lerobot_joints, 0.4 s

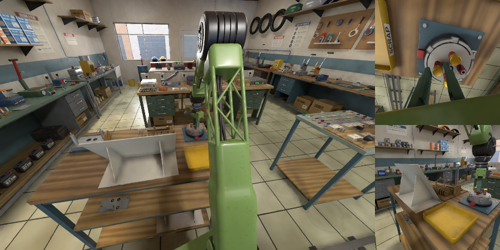R joints 16 29 108 0 43 -118, 754 -201 96, 0 0 -100, 98 22 0, 28. Torso joints 540. Base. Head -22 32. Camera 23 161 623, 78 -31 -54, -37 -93 0
{"j1.pos": 16.1, "j2.pos": 28.9, "j3.pos": 108.0, "j4.pos": -0.3, "j5.pos": 43.0, "j6.pos": -118.5, "grip.pos": 27, "t1.pos": 540.1, "forward.pos": 0.0, "left.pos": 0.0, "turn_left.pos": 0.0, "pan.pos": -21.9, "tilt.pos": 32.4}

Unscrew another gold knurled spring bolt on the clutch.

{"j1.pos": 16.1, "j2.pos": 29.0, "j3.pos": 107.9, "j4.pos": -0.3, "j5.pos": 43.2, "j6.pos": -80.3, "grip.pos": 27, "t1.pos": 540.1, "forward.pos": 0.0, "left.pos": -0.1, "turn_left.pos": 0.0, "pan.pos": -21.9, "tilt.pos": 32.4}
